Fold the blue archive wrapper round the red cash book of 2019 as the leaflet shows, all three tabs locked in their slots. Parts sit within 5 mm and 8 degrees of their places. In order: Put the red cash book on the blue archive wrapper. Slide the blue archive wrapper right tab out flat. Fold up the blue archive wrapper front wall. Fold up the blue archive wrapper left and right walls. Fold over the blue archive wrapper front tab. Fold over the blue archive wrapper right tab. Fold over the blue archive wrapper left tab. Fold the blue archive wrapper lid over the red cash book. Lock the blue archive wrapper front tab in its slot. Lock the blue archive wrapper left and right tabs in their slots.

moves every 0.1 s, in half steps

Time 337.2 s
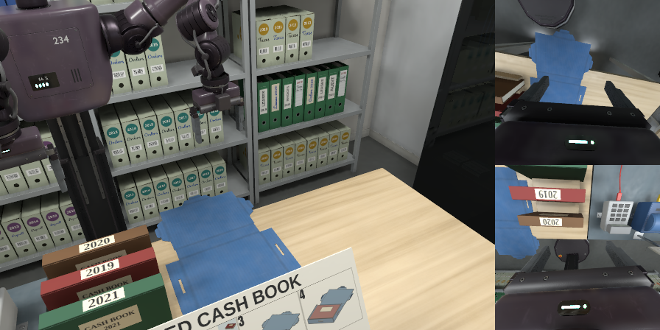C533 R394602384500600500414500449110e322519402 L477613462500600500586500551110e474518533

R496498502500500500460 L496498502
R505502497500490500460
R519510490500476500460
R534518485500460500460
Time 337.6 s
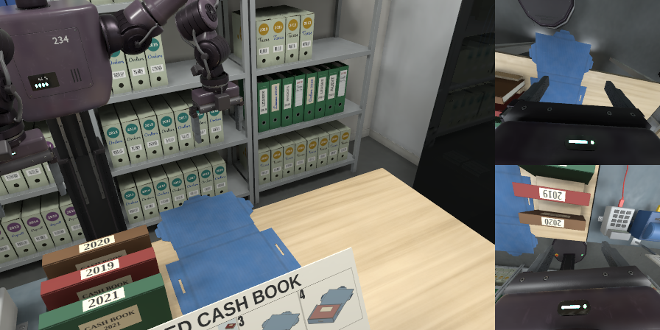C533 R397604382500600500421500438086e325519403 L477613462500600500586500551110e474518533

R545520479500446500471
R551522475500440500500
R552522477498440499500e571508517 L499498502
R550522477498440499500e569510521
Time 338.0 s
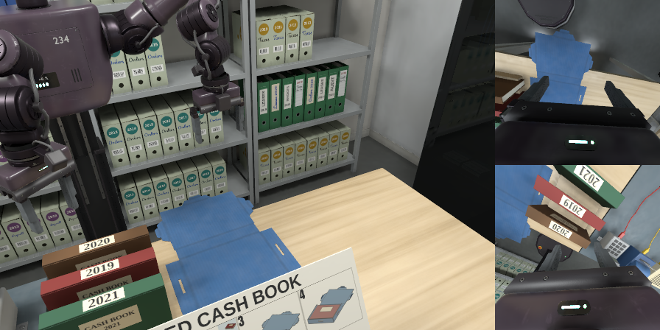C533 R409609377499600500456500410064e338520405 L477613462500600500586500551110e474518533

R548522476498440499500e571522520
R548526476498438499500e569536515
R548528476498438499500e570548514
R540538482500440500500e560552513
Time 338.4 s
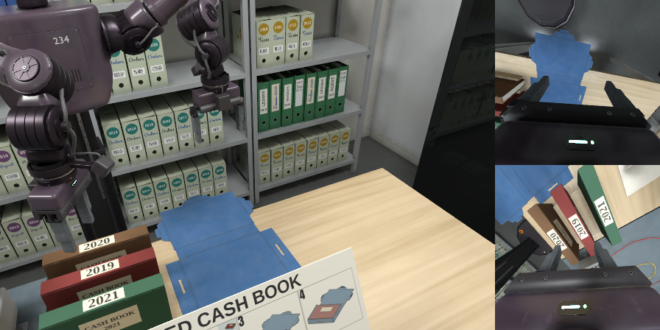C533 R420615371500600500501500400064e352527409 L477613462500600500586500551110e474518533

R528548487500440500500e549556508
R514548493498446499500e533552499
R501542498498456499500e515540495
R496528502500470497500
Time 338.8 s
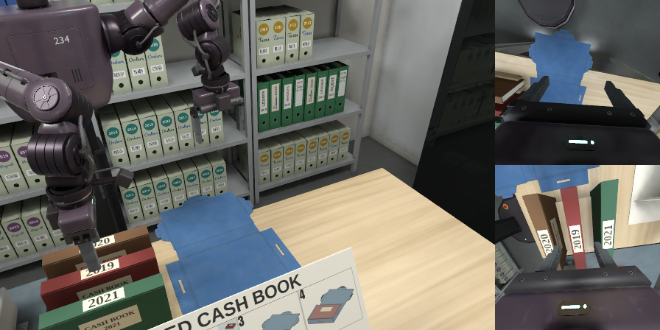C533 R423625370500600500538500407064e359536409 L477613462500600500586500551110e474518533

hold
R496500502500498500500
hold
hold
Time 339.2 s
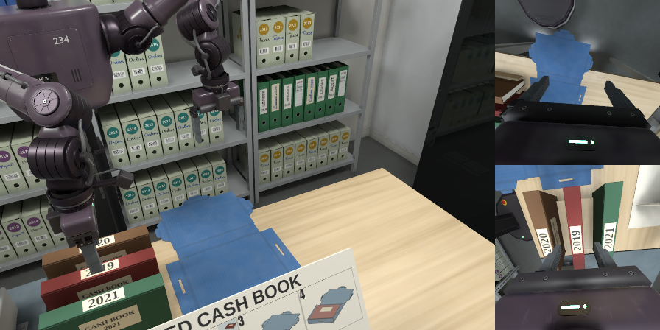C533 R423626370500600500541500409064e359537408 L477613462500600500586500551110e474518534

hold
hold
R493498502
R490498502
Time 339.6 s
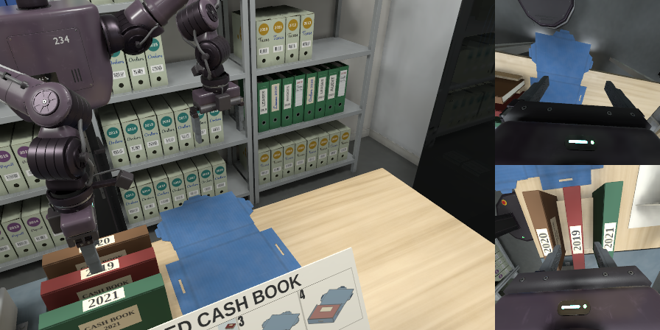C533 R423626370500600500540500409064e358537408 L477613462500600500586500551110e474518533

R492498503
hold
R495498503
hold
L496498502500500500460
